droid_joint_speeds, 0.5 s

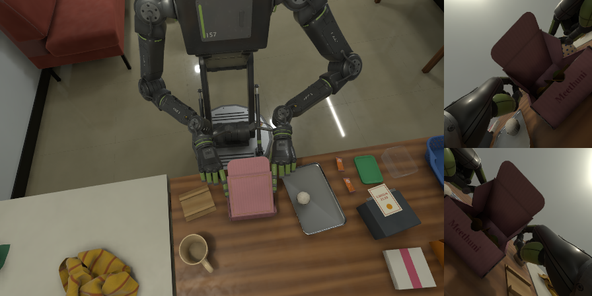R joints 9 19 -40 105 -41 -36 52, 529 -63 66, 72 4 -70, 66 27 70, 0, tips 33 78 95, 27 110 122, 5 40 64, -10 37 59, -22 37 55. L joints 25 41 -63 110 -44 -52 82, 521 140 64, 71 1 -70, -69 22 -69, 0, tips 33 -79 94, 27 -110 121, 5 -40 64, -10 -38 59, -22 -38 54. Torso joints 421. Base. Camera 795 -14 876, -45 -3 -89, 5 100 -6

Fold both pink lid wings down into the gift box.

[0.10, 0.23, -0.17, 0.02, 0.15, 0.03, -0.25, 1.00, 0.000, 0.000, 0.000, 0.002, 0.000, -0.001, 0.000, 0.000, 0.000, 0.000, 0.000, 0.000, 0.000, 0.000, 0.000, 0.09, 0.14, -0.15, 0.02, 0.04, 0.13, -0.26, 1.00, 0.000, 0.002, 0.000, 0.004, -0.001, -0.001, 0.000, 0.000, 0.000, 0.000, 0.000, 0.000, 0.000, 0.000, 0.000, 0.000, 0.000, 0.000, 0.000]
